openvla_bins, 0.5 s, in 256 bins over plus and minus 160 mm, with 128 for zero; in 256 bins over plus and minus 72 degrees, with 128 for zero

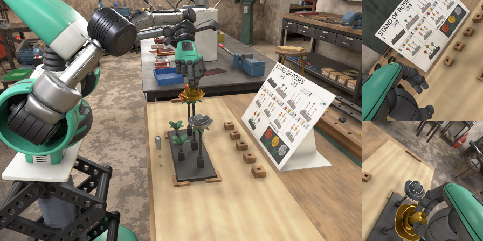R 39 -126 954, 4 90 44, 4 44 -90, 15, tips 15 31 124, 24 62 125, 6 61 125, -10 43 56, -22 42 51. L 57 -197 1271, 4 90 44, -95 -9 28, 30, tips 15 -24 124, 23 -69 125, 6 -69 125, -10 -40 66, -21 -39 60. Base. Camera 598, -4 -90 -44

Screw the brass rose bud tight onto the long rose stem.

128 129 128 127 106 118 58 126 113 132 130 137 130 128 136 130 128 128 128 128 128 128 128 128 128 128 128 128 81 128 128 128 128 128 128 128 128 128 128 128 128 128 128 128 128 128 128
